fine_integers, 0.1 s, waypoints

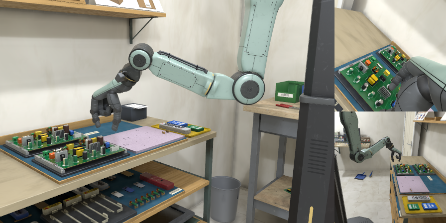R 525 208 149, 2 1 -100, 100 2 2, 31, tips 19 22 149, 19 91 150, 8 53 89, -13 49 79. Base. Camera -158 1022 418, 47 -86 -21, -87 -49 1
52455,20831,14897,21922,22341,334,3084,1910,2167,14880,1936,9058,15037,819,5265,8938,-1330,4858,7932,0,0,0

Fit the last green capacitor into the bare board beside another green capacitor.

49752,15617,14847,23116,21198,62,3039,1921,2164,14883,1921,9042,15034,743,5200,8881,-1331,4889,7931,0,1,-3
